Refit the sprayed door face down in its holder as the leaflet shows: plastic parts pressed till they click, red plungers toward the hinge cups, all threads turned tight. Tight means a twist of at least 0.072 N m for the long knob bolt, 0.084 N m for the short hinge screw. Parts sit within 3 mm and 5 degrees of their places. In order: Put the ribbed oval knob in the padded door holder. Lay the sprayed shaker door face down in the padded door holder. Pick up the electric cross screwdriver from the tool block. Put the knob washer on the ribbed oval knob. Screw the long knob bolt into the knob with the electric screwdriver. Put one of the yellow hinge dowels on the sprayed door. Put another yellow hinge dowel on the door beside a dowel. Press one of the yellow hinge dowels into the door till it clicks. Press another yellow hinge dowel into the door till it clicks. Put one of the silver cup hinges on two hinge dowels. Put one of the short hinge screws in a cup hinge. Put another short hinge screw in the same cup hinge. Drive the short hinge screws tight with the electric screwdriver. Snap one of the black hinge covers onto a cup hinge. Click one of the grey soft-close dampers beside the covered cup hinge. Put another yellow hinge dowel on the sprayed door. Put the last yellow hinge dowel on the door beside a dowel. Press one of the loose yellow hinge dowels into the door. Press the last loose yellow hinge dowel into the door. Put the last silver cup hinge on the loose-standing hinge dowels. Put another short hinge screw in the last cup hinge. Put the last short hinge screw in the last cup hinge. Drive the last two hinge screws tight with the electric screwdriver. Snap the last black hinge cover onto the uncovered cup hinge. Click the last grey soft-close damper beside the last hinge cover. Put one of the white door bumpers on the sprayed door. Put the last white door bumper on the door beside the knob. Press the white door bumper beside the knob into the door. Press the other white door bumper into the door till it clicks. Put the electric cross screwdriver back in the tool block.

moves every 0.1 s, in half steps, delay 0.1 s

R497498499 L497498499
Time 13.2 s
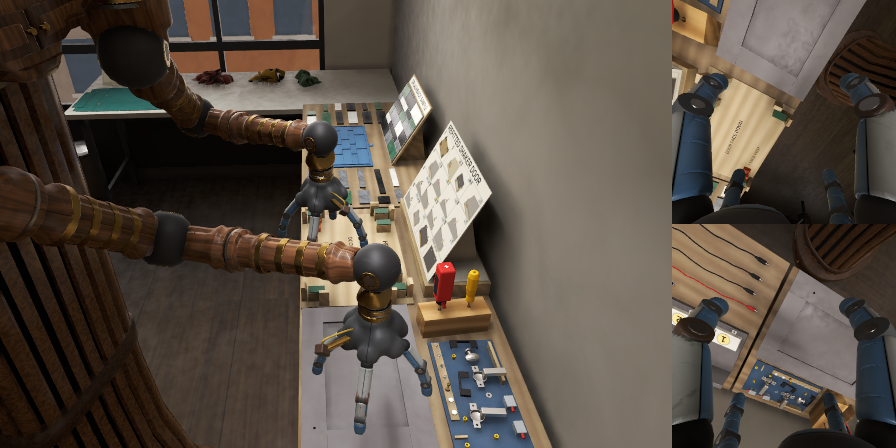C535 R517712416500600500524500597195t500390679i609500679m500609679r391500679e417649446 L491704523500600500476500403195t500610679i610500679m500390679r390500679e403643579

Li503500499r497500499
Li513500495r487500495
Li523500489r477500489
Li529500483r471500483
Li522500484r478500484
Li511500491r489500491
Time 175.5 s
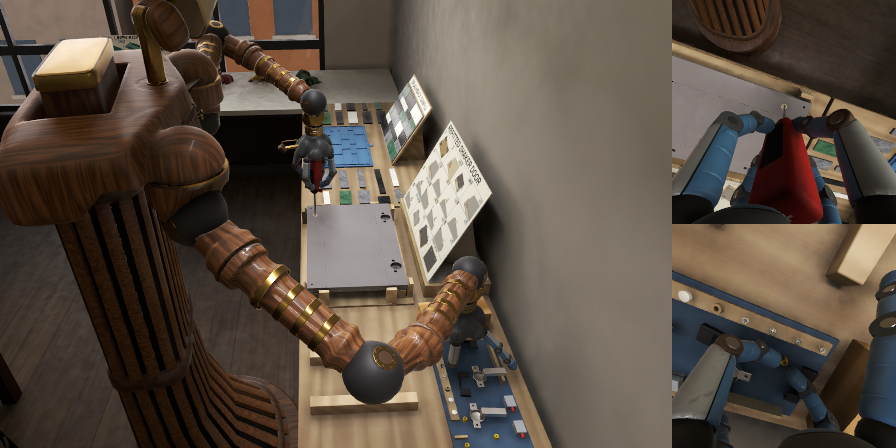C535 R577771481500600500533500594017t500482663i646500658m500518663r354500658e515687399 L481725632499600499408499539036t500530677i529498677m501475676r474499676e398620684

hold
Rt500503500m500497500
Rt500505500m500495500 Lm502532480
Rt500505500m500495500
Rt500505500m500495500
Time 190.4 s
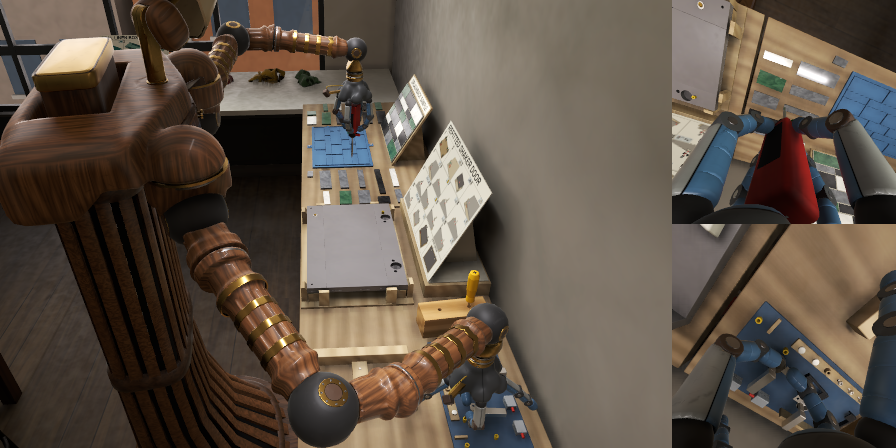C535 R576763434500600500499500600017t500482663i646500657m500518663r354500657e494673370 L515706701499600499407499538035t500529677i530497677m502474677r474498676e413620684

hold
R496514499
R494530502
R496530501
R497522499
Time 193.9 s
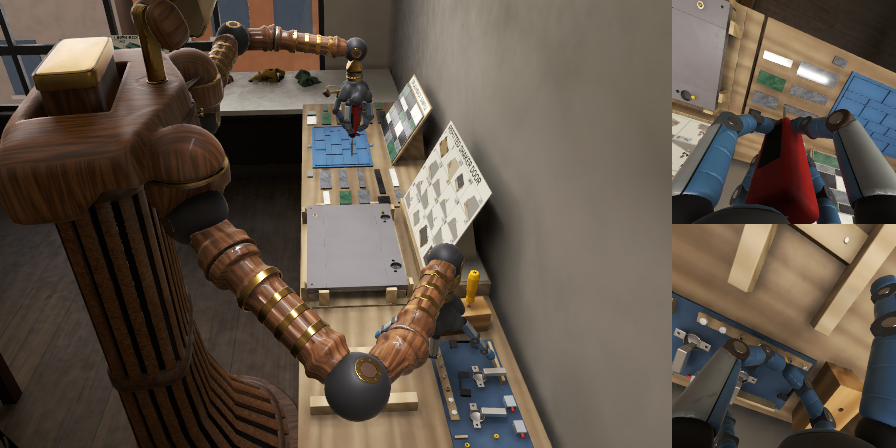C535 R560755477500600500526500597002t500490663i639500663m500511664r361500663e508678384 L515706702499600499407499538035t500529677i530497677m502474677r474498676e413620684

R469490598500518500500 Lt499475486
R471492599503518501500 Lt499475485
R474494600503518501500e545516580 Lt499475485
R478496601500518500500 Lt499475485
R478498601500518500500 Lt499475485
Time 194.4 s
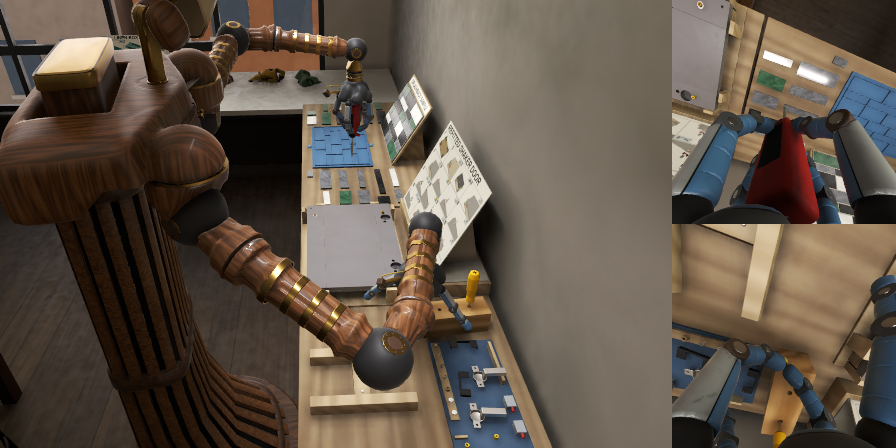C535 R552753505500600500543500590002t500490663i639500663m500511664r361500663e520683403 L515706702499600499407499538035t500529677i530497677m502474677r474498676e413620684

R478498601502518499500 Lt499475485m502534478
R481496602502518499500e531512593 Lt499475485
R480498600502518499500e529506596 Lt499475485
R478498601502518499500e524508598 Lt499475485
R478498601502518499500e518508600 Lt499475485
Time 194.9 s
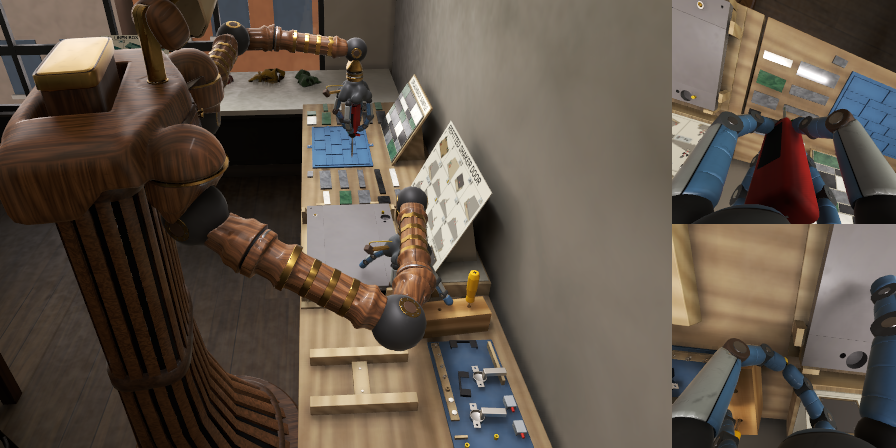C535 R547753534499600499558501581002t500490663i639500663m500511664r361500663e529687429 L515706702498600499407499538035t500529677i530497677m502474677r474498676e413620684

R481496602501518497500e514504601 Lt499475485
R481498602501518497500e510502602 Lt499475485
R483496601502518499500e506500602 Lt499475485
R487494602502518499500t500501500i500500501m500497498e502496603 Lt499475485
R491494603503518497500e498490604 Lt499475485
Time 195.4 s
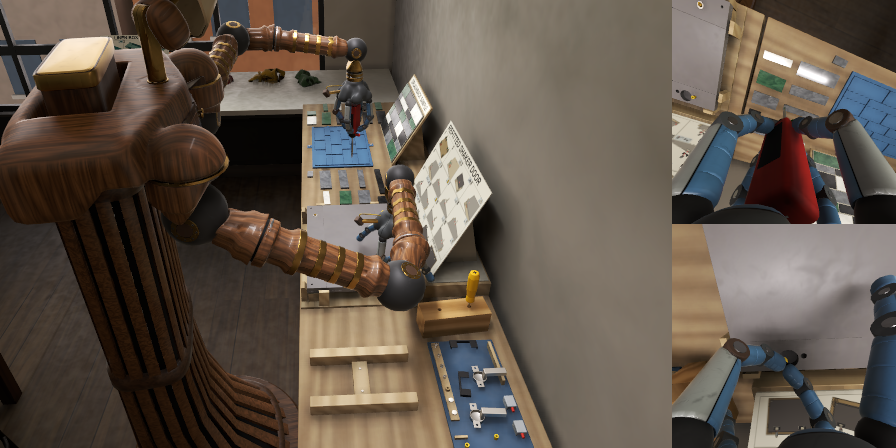C535 R542752563499600499572502569002t500490663i639500663m500511664r361500663e532688456 L515706702499600499407499538035t500529677i530497677m502474677r474498676e413620684

R493492602503518497500e494486604 Lt499475485
R497490601502518499500t500501499i501500499e488484606 Lt499475486
R498490603502518499500e483482608 Lt499475486
R498490603503518497500e478478607 Lt499475485
R500490602503518497500e472474607 Lt499475485
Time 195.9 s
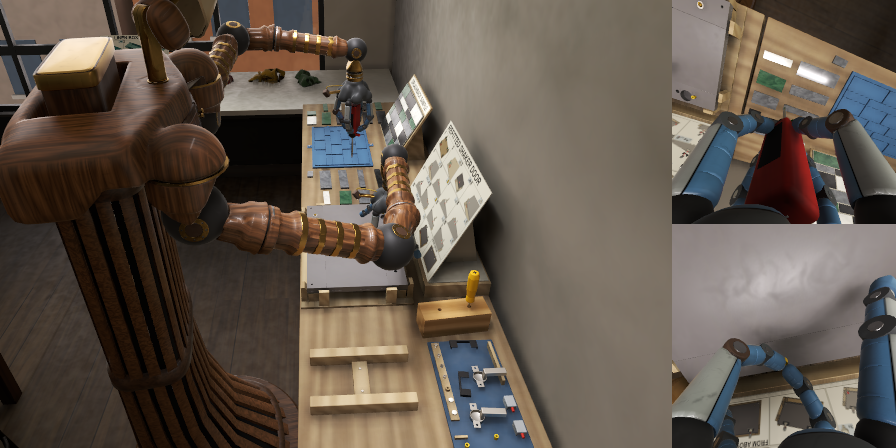C535 R541751592499600499583502555002t500489664i639500664m500511663r361500663e530684485 L515706702499600499407499538035t500529677i530497677m502474677r474498676e413620684

R502488601503518497500e464470610 Lt499475486
R501490599503518497500e457470613 Lt499475486
R499494589503516497500e454470603 Lt499475486
R500502572503512497500 Lt499475486
R501514540503506497500 Lt499475486
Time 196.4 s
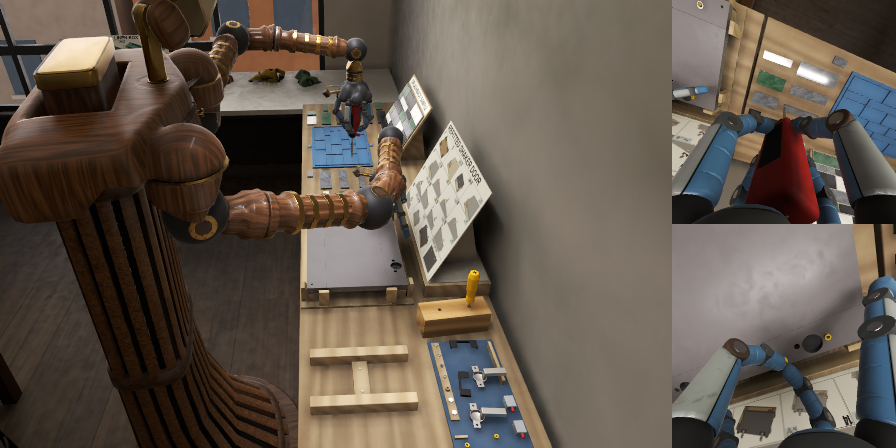C535 R541750619499600499591502541002t500489664i638500664m500511663r361500663e520676515 L515706702499600499407499538035t500529677i530497677m502474677r474498676e413620684

R501522510 Lt499475485
R502516495 Lt499475485
Lt499475486
R501498496502500499500 Lt499475486
Lt499475486
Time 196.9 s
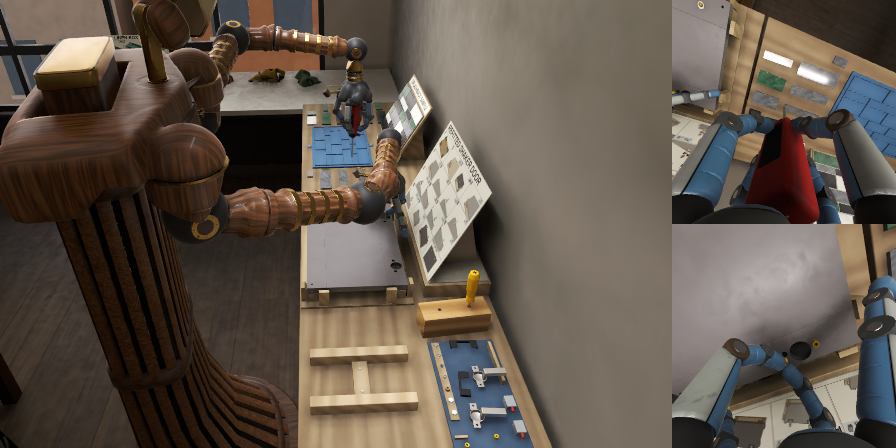C535 R541754622500600500592500539002t500489664i638500664m500511663r361500663e516676520 L515706701499600499407499538035t500529677i530497677m502474677r474498676e413620684

Lt499475486
Lt499475486
Lt499475485
Lt499475485
Lt499475486
Lt499475486
Lt499475486
Lt499475486
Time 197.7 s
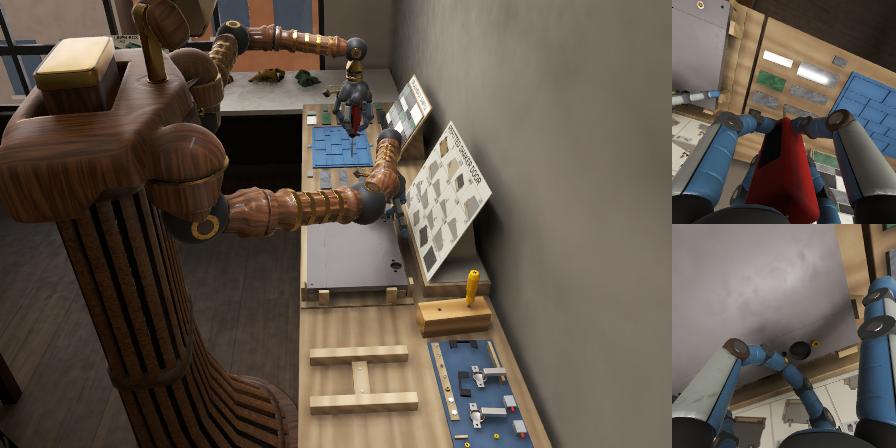C535 R541754622500600500592500539002t500489664i638500664m500511663r361500663e516676520 L515706702499600499407499538035t500529677i530497677m502474677r474498676e413620684

Lt499475486
Lt499475486
Lt499475486
Lt499475486
Lt499475486
R496496495 Lt499475486
Lt499475486
Lt499475486
Lt499475486
Lt499475486
R499502496 Lt499475486
R499510496 Lt499475485
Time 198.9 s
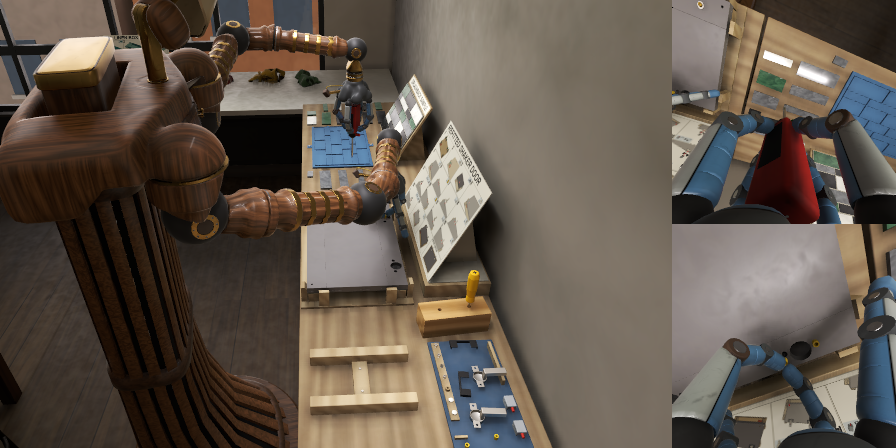C535 R541754622500600500592500539002t500489664i638500664m500511663r361500663e516676520 L515706702499600499407499538035t500529677i530497677m502474677r474498676e413620684

R497516497 Lt499475485
R497512497 Lt499475485
R497508497 Lt499475486
R499506496 Lt499475486
R499506496t500502498m500499499 Lt499475485
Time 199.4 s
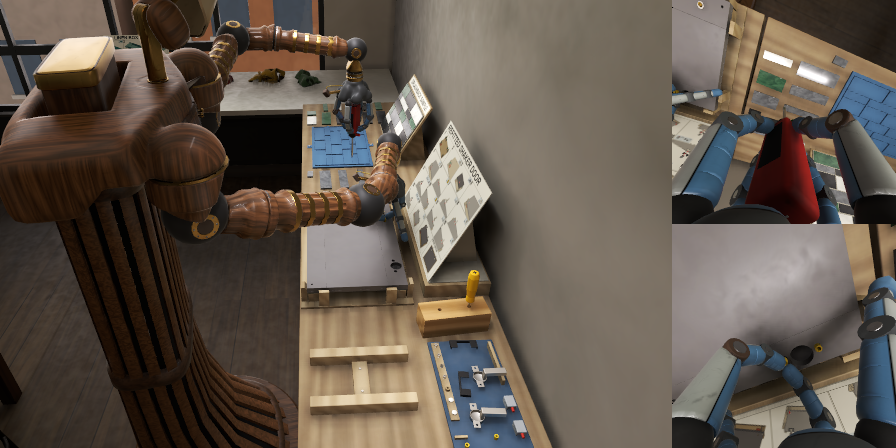C535 R541757622500600500592500539002t500489664i638500664m500511663r361500663e515678520 L515706702499600499407499538035t500529677i530497677m502474677r474498676e413620684

Lt499475485r535499477
Lt499475485
Lt499476485
Lt499476485
Lt499476486i465499479
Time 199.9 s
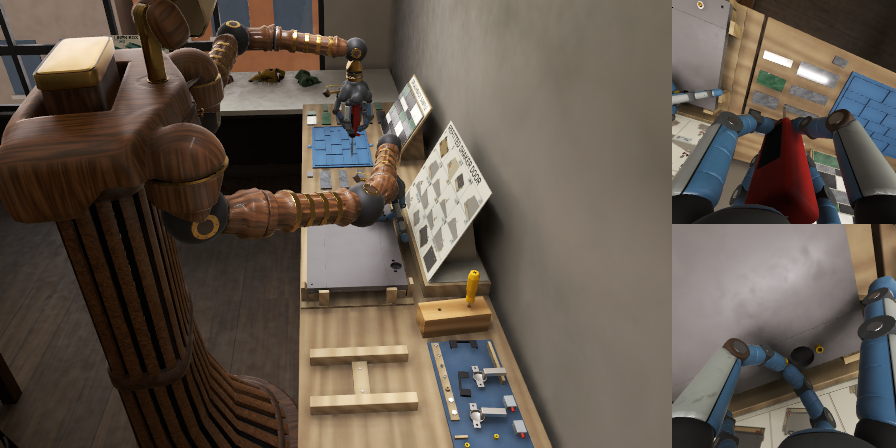C535 R541758622500600500592500539002t500490663i638500664m500511664r361500663e515678521 L515706702499600499407499538035t500529677i530497677m502474677r475498676e413620684

Lt499476486
Lt499476486
Lt499476486m502535477
Rt500501499i502500498m500499499r499500499 Lt499476486
Rt500500499i501500500m500499500r499500500 Lt499476486
Rt500499500i501500500m500501500 Lt499476486
Rt500498500m500502500r499500499 Lt499476486
Rt500497500m500503500r500500501 Lt499476486
Rt500495500i503500498m500505500r497500498 Lt499476486
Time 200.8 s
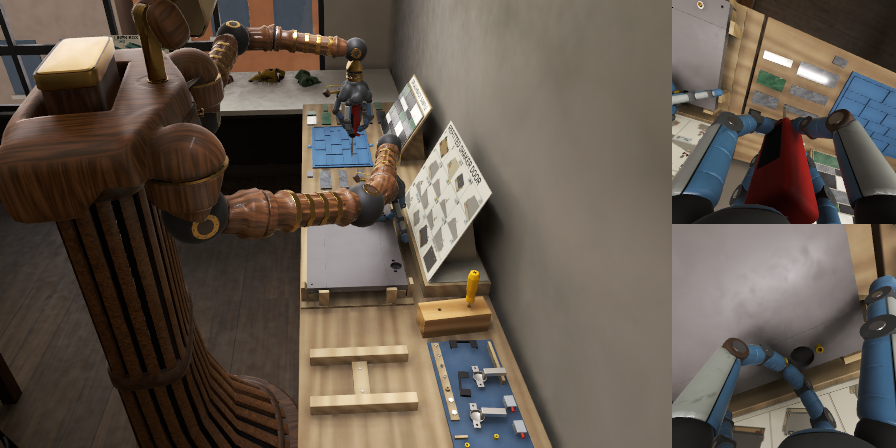C535 R541758622500600500592500539004t500489663i639500664m500512663r361500663e515678521 L515706702499600499407499538035t500529677i530497677m502474677r475497676e413620684

Ri506500495r496500497 Lt499476486r534500477
Ri506500494r495500495 Lt499476486
Ri505500496r495500496 Lt499476486
Ri503500497m500500499 Lt499476486
Ri505500496r498500498 Lt499476486
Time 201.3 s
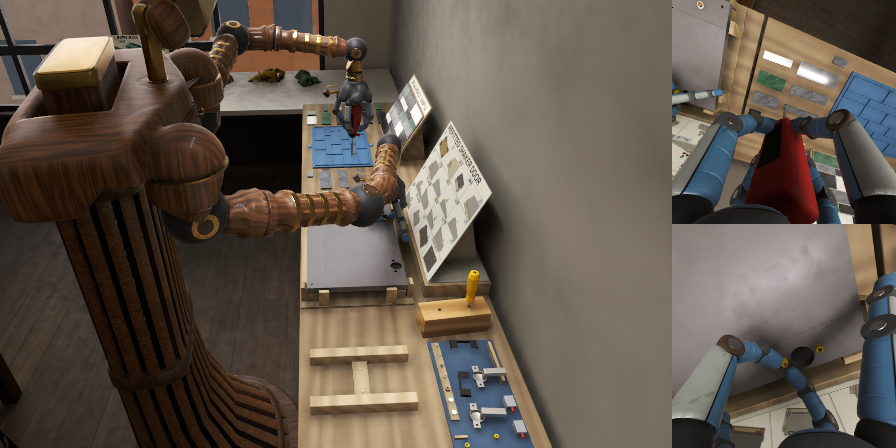C535 R541758622500600500592500539013t500484663i642500662m500517663r356500659e515678520 L515706702499600499407499538035t500529677i530497677m502474677r474498676e413620684

Lt499476486
R499488496 Lt499476486
R499470496i501500499 Lt499476486
R495454498 Lt499476486
R488444502e504470511 Lt499476486
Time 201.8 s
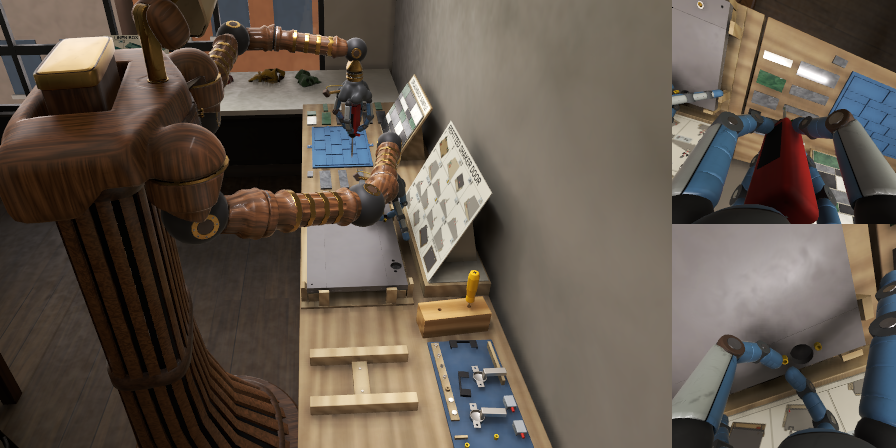C535 R541755622500600500592500539013t500484663i646500658m500516662r354500658e516677520 L515706702499600499407499538035t500529677i530497677m502474677r474498676e413620684

R478446510 Lt499476486
R468454518 Lt499476486
R464468519 Lt499476486
R471476514 Lt499476486
R482486509 Lt499476486
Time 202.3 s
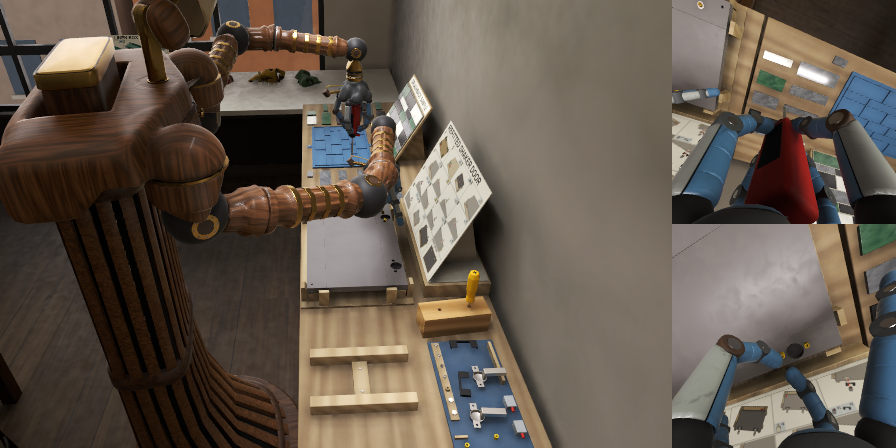C535 R535743626500600500592500539013t500484663i646500658m500516662r354500658e516672522 L515706702499600499407499538035t500529677i530497677m502474677r474498676e413620684

Lt499476486
R499496496 Lt499476486
Lt499476486
Lt499476486
Rt500503501i495500504m500500502r505500504 Lt499476486
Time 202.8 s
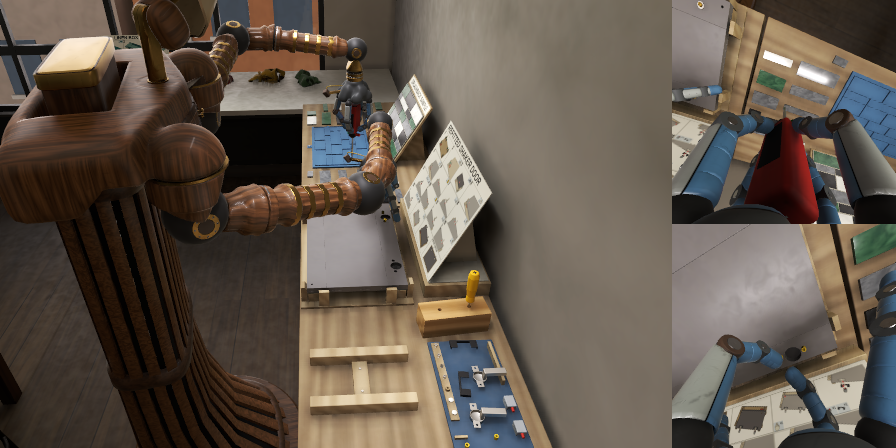C535 R534742627500600500592500539013t500484663i646500658m500516662r354500658e515671523 L515706701499600499407499538035t500529677i530497677m502474677r474498676e413620684

Rt500514504i473501519m500502510r522501516 Lt499476486
Rt500531503i430504532m499513522r570502533 Lt499476486
Rt500536497i406505527m499510521r595503528 Lt499476487
Rt500530491i417504512m499515515r586503514 Lt499476487
Rt500515493m500502504 Lt499476486
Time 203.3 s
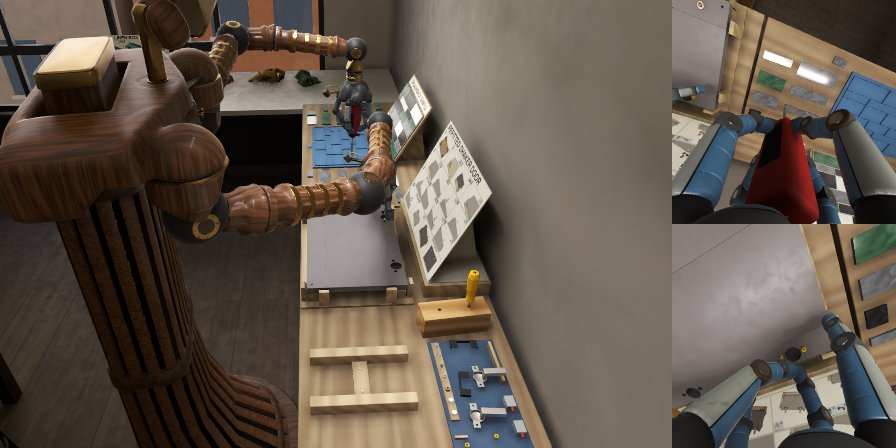C535 R533742627500600500592500539000t500519666i568504692m499530687r432503692e515671524 L515706702499600499407499538035t500529677i530497677m502474677r474498676e413620684

Rt500503498m500498500 Lt499476486
Rt500498501i492500498m500494498r505500499 Lt499476486
Rt500494504i488498490m500492490r511499490 Lt499476486
Rt500485511i493496470m501494471r507497470 Lt499476486
Rt500479514i499496452m501502452r498497450 Lt499476486
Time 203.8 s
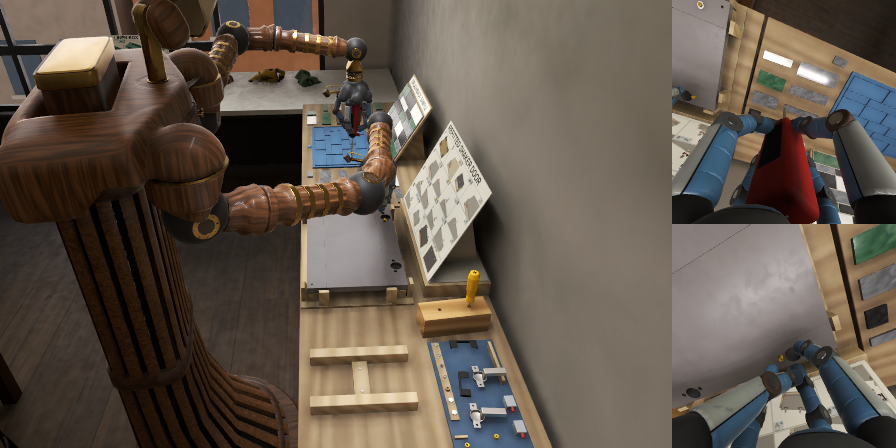C535 R533742627500600500592500539000t500523664i525504683m499528684r474503684e515671523 L515706702499600499407499538035t500529677i530497677m502474677r474498676e413620684

Rt500482512i511497456m501503456r489498458 Lt499476486
Ri513498475m500498467 Lt499476486
Rt500493504m500504489r494499494 Lt499476486
Ri504500497m500504496r497499496 Lt499476486
Rr498500496 Lt499476486
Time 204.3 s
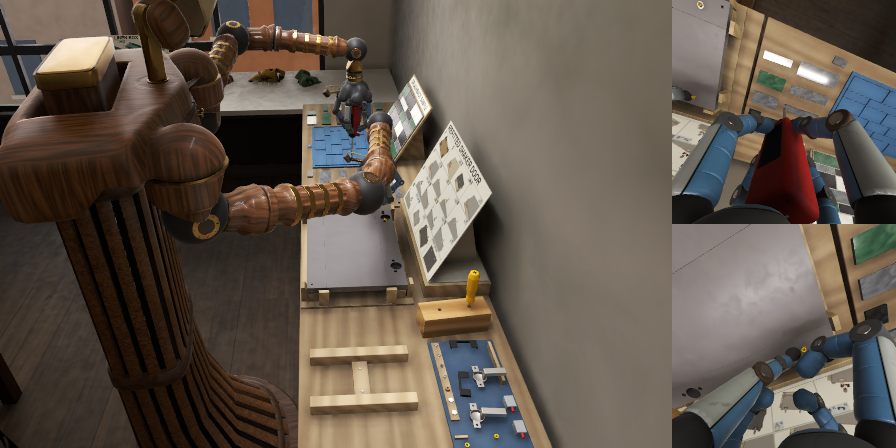C535 R533742627500600500592500539010t500502678i533500633m500531633r467500636e515671523 L515706702499600499407499538035t500529677i530497677m502474677r474498676e413620684

R499500496500496500500 Lt499476486
R503502497500490500500 Lt499476486r534500478
R509502497500482500500 Lt499476486
R514504497500474500500 Lt499476486
R516506498502468499500 Lt499476486
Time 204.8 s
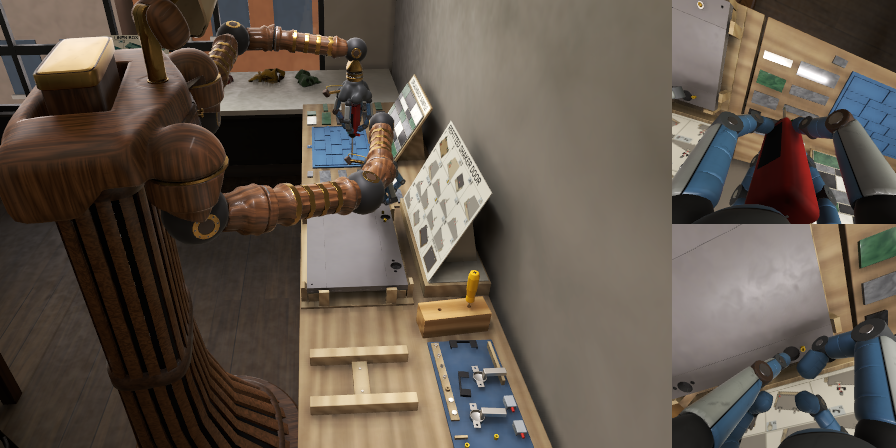C535 R535743627500600500587500548015t500500679i534500632m500534632r466500632e515671524 L515706702499600499407499538035t500529677i530497677m502474677r474498676e413620684

R516508498502466499500 Lt499476486
R518506496500468500500 Lt499476486
R514506497500472500500 Lt499476486
R509508497500480500500 Lt499476486
R505516496499488498500 Lt499476486
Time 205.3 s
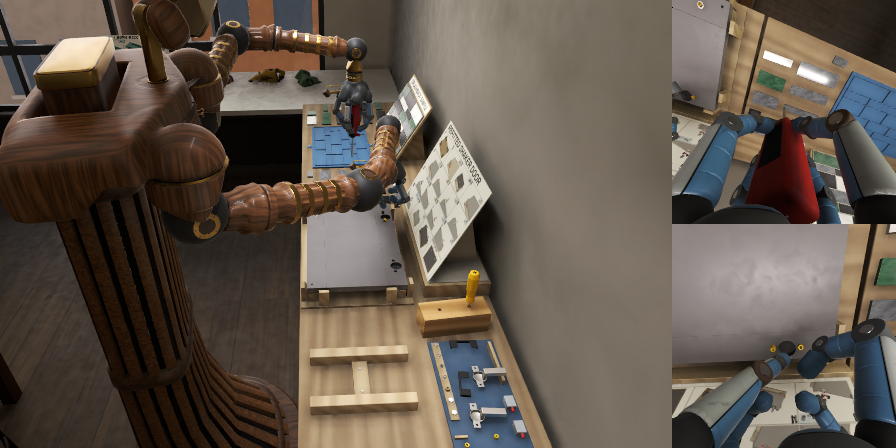C535 R540745628499600500570501572015t500500679i534500632m500534632r466500632e514670526 L515706702499600499407499538035t500529677i530497677m502474677r474498676e413620684

R501514496501494497500 Lt499476486
R499506496 Lt499476486
Lt499476486
Lt499476486
Lt499476486
Lt499476486
Lt499476486
Lt499476486
Lt499476486
Lt499476486
Lt499476486
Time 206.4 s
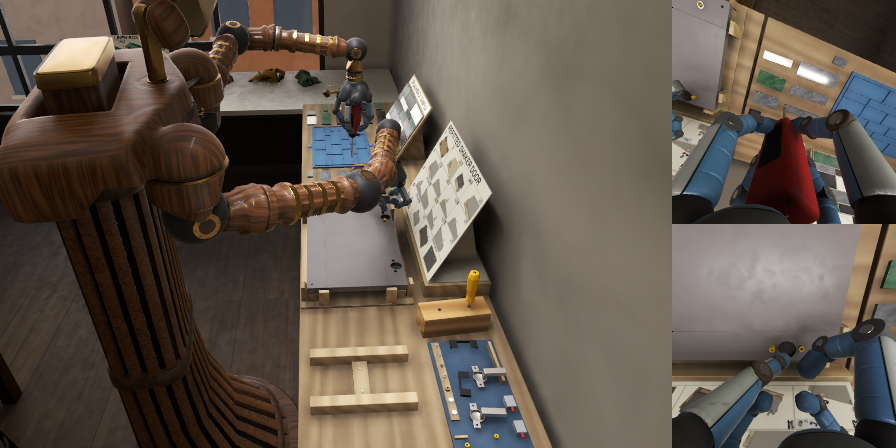C535 R541748628500600500567500574015t500500679i534500632m500534632r466500632e513671526 L515706702499600499407499538035t500529677i530497677m502474677r474498676e413620684

Lt499476486
Lt499476486
R498502488e499496503 Lt499476486
R499510473e511504483 Lt499476486
R500516468 Lt499476486
R498522475 Lt499476486
R497520486 Lt499476486
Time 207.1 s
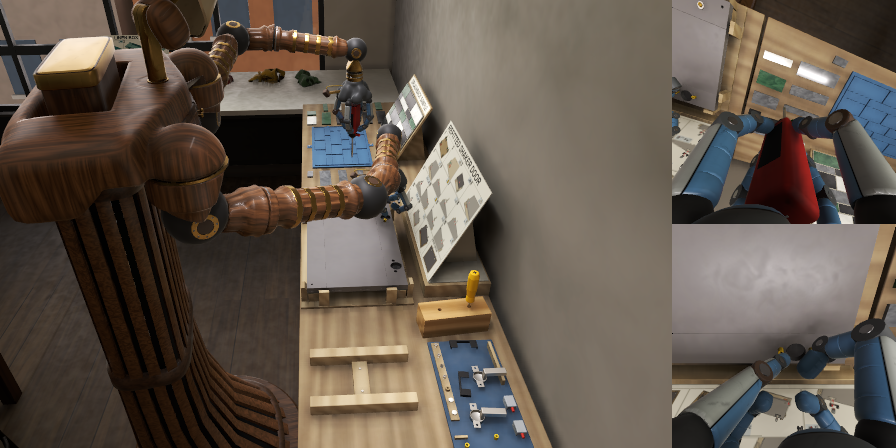C535 R541751623501600500567500574015t500500679i534500632m500534632r466500632e517673521 L515706701499600499407499538035t500529677i530497677m502474677r474498676e413620684

R495516491 Lt499476486
R494512494 Lt499476486r534499478
R496514495 Lt499476486
R497518497 Lt499476486
R497522497 Lt499476486i465500479m502535476
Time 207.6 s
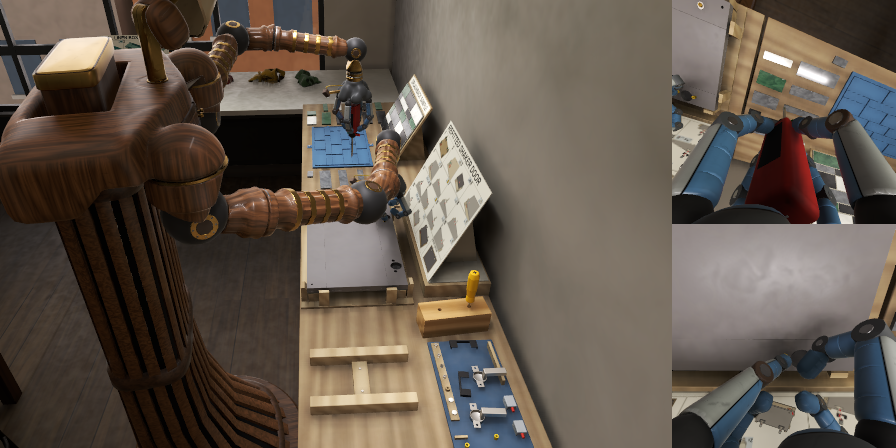C535 R541755622500600500567500574012t500502678i534500632m500534632r466500632e517675520 L515706701499600499407499538035t500529677i530497677m502474677r474498676e413620684

R499528498 Lt499476486
R499530498t500496502 Lt499476486
R499530498t500494503 Lt499476486
Lt499476486
Rt500491505 Lt499476486
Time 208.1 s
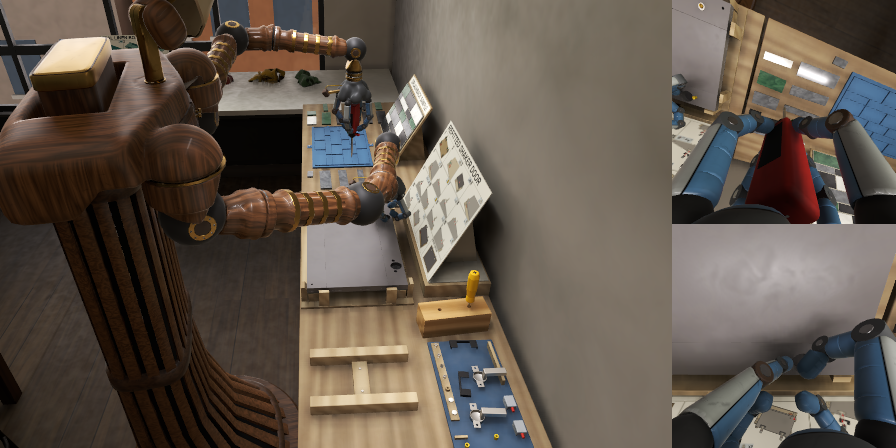C535 R540756621500600500567500574009t500505676i534500632m500534632r466500632e516676520 L514705701499600499407499538035t500529677i530497677m502474676r474498676e413620684

Lt499476486
R500518500t500490505 Lt499476486
R500500500t500489506 Lt499476486
R499480504t500489506 Lt499476486
R496464514 Lt499476486
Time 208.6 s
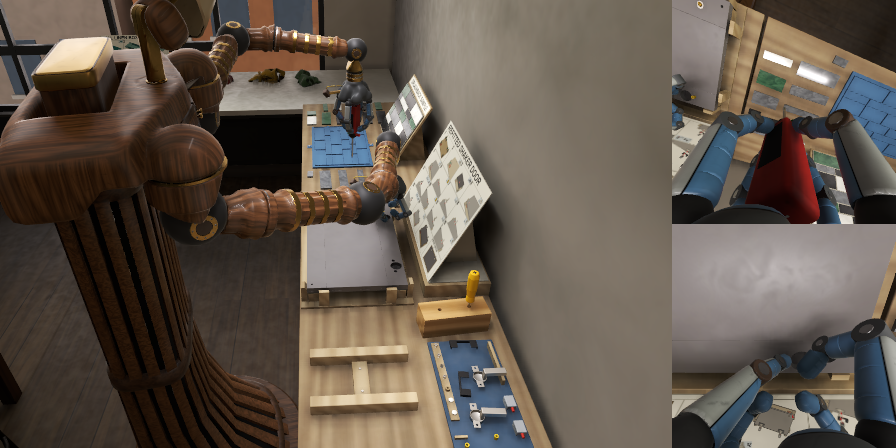C535 R541755622500600500567500574014t500500679i534500632m500534632r466500632e516676520 L515706702498600499407499538035t500529677i530497677m502474676r474498676e414620684

R491464529 Lt499476486r534500478
R491478546t500504498 Lt499476486
R491496548500500500500t500506497 Lt499476486
R495506540t500506497 Lt499476486
R497512522 Lt499476486
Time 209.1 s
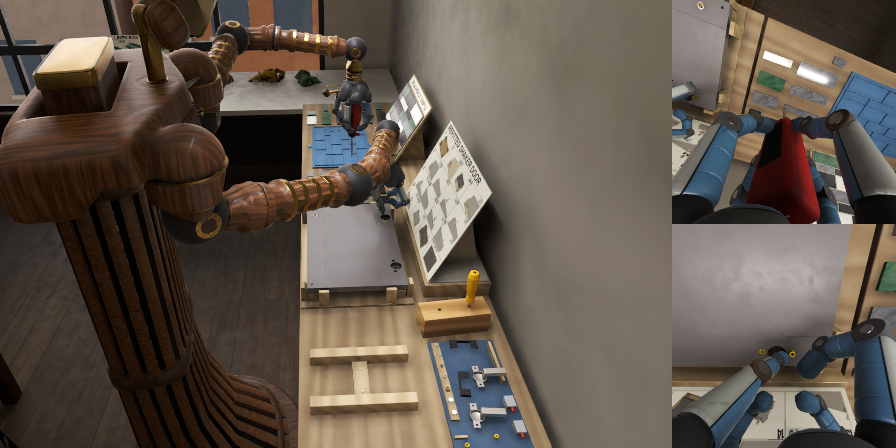C535 R540751633499600499567501574017t500498680i534500632m500534632r466500632e508670532 L514705702499600499407499538035t500529677i530497677m502474676r474498676e413620684

R499514504 Lt499476486
R500514494 Lt499476486
R497514492 Lt499476486
R495518493 Lt499476486
R496522495 Lt499476486
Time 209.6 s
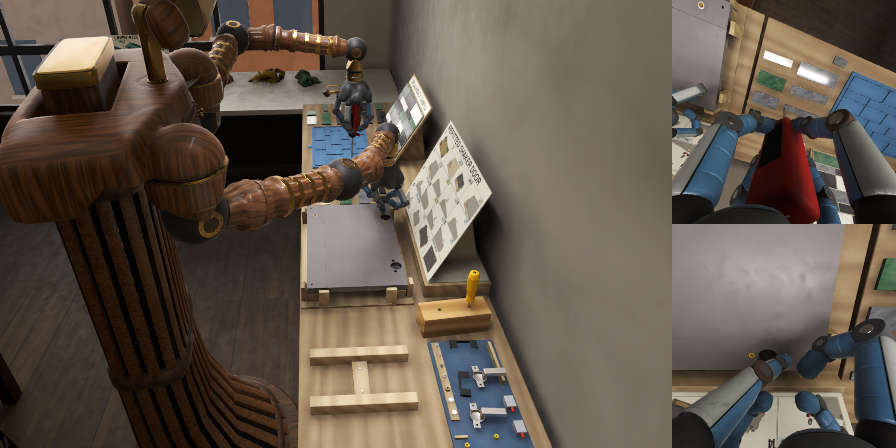C535 R540754635500600500567500574012t500502678i534500632m500534632r466500632e502669538 L515705701499600499407499538035t500529677i530497677m502474676r474498676e413620684

R498528494t500497502 Lt499476486
R498534494t500496502 Lt499476486
R498530494t500495503 Lt499476486
Rt500494503 Lt499476486
R499530496t500493504 Lt499476486
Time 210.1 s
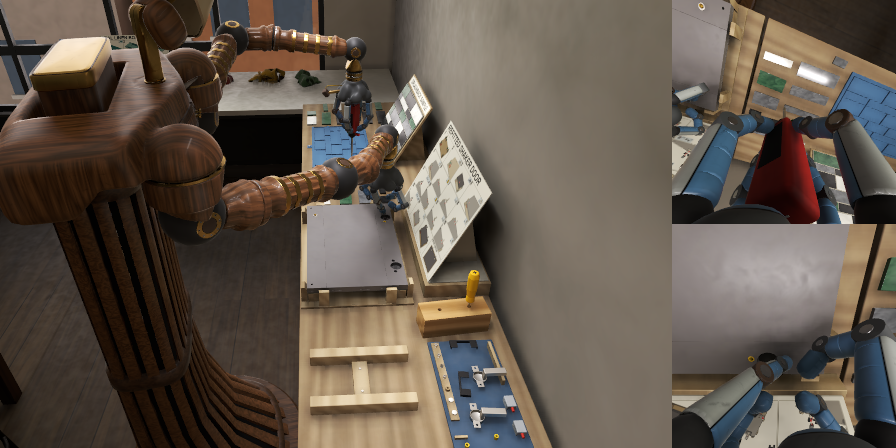C535 R540756635500600500567500574010t500504677i534500632m500534632r466500632e500670540 L514705701499600499407499538035t500529677i530497677m502474676r474498676e414620684

Lt499476486
R499518496t500491504 Lt499476486
R498496494t500492503 Lt499476486
R500476487t500491504e525492481 Lt499476486
R499456473t500494503 Lt499476486
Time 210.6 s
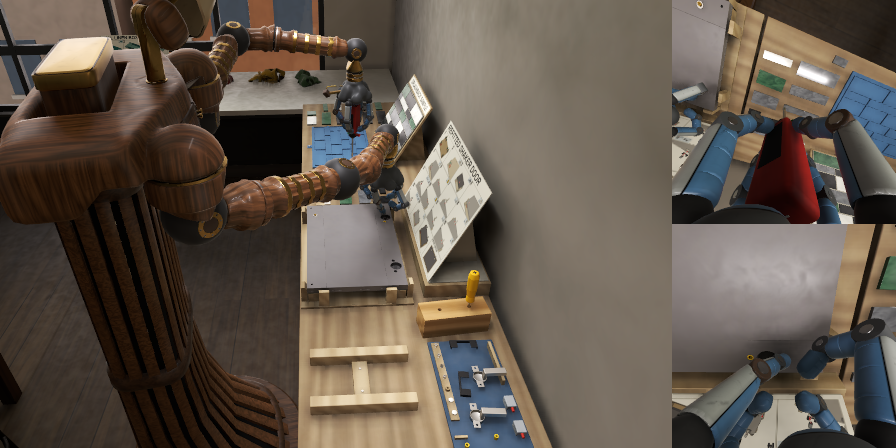C535 R540755635500600500567500574015t500499679i534500632m500534632r466500632e501670539 L515706702498600499407499538035t500529677i530497677m502474676r474498676e414620684

R499452460t500500501 Lt499476486
R497466456t500504498 Lt499476486m501535477
R499484466t500505498 Lt499476486
Lt499476486
R499500496 Lt499476486
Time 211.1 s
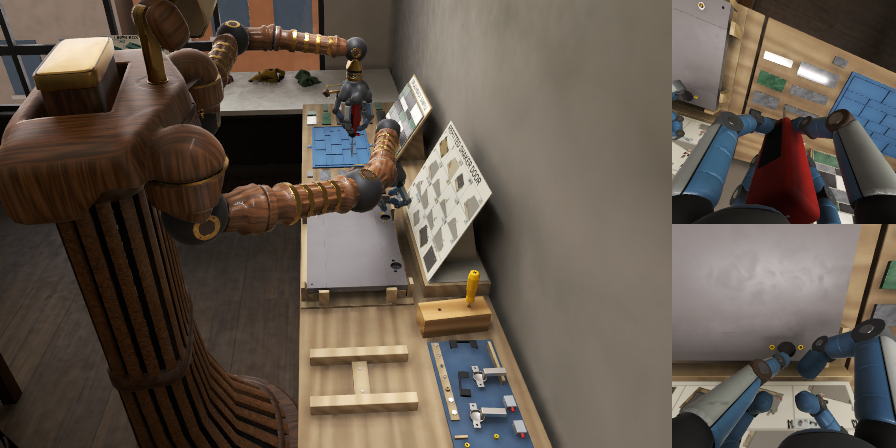C535 R541748627501600500567499574015t500499679i534500632m500534632r466500632e514670526 L515705701499600499407499538035t500529677i530497677m502474676r474498676e413620684

Lt499476486
Lt499476486
Lt499476486i466499479
Lt499476486
Lt499476486
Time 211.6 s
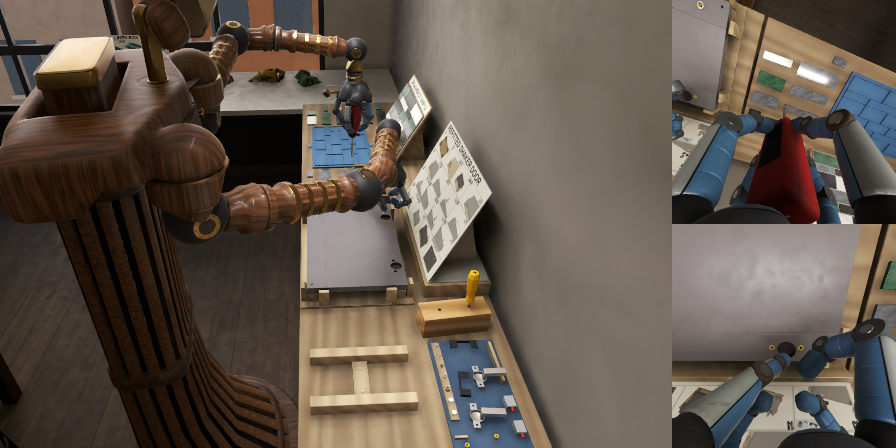C535 R541748628500600500567500574014t500500679i534500632m500534632r466500632e514670526 L515706702499600499407499538035t500529677i530497677m502474676r474498676e413620684

Lt499476486
Lt499476486
Lt499476486
R495498487 Lt499476486
R489496470 Lt499476486
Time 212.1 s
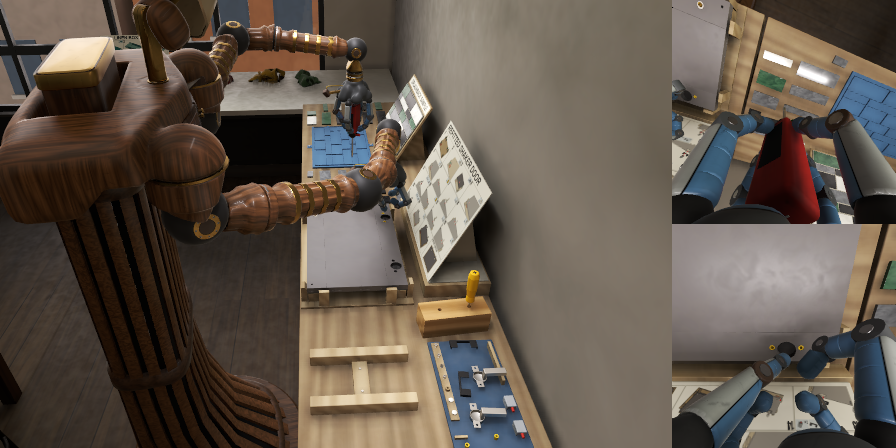C535 R541748628500600500567500574014t500500679i534500632m500534632r466500632e514670526 L515706702499600499407499538035t500529677i530497677m502474676r474498676e413620684

R483498457 Lt499476486
R480498450 Lt499476486
R481498452 Lt499476486
R485498463 Lt499476486
R490498476e505500490 Lt499476486
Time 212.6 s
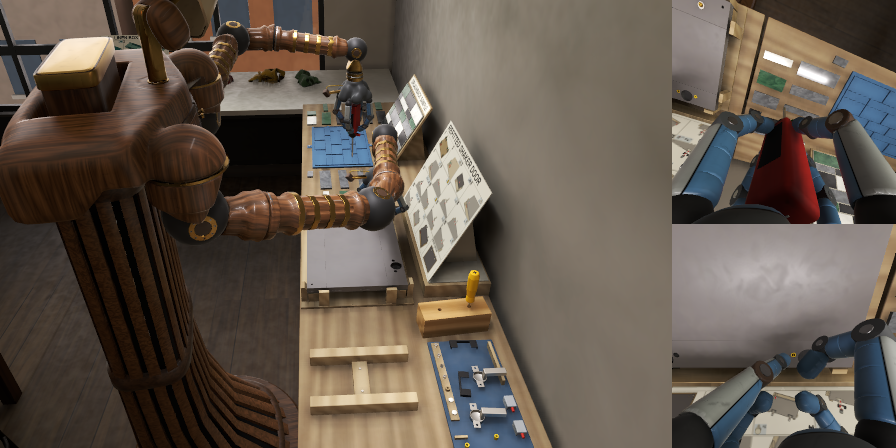C535 R537748617501600501567499574014t500500679i534500632m500534632r466500632e521676513 L515706701499600499407499538035t500529677i530497677m502474676r474498676e413620684

Lt499476486
R497498497 Lt499476486
Lt499476486
Lt499476486
Rt500494503i502500505m500501505r499500505 Lt499476486
Rt500473509i512500525m500512525r489500525 Lt499476486r534499478
